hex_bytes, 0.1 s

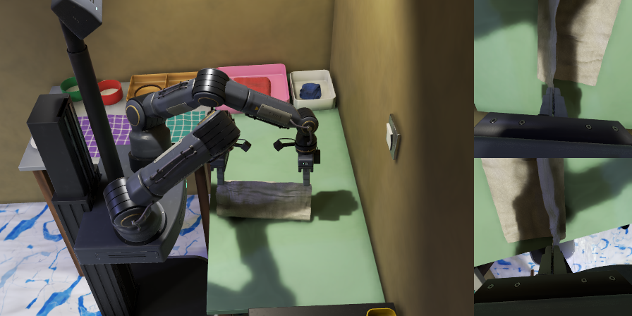R -126 1245 1228, -5 98 -17, -11 -18 -98, 2. L 154 1244 1207, 3 98 -18, 11 17 98, 2. Base. Camera 1368, -4 68 73, 100 6 0

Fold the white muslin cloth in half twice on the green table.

8057668227D87FB801F348018AB8238248037FFFFF800800800
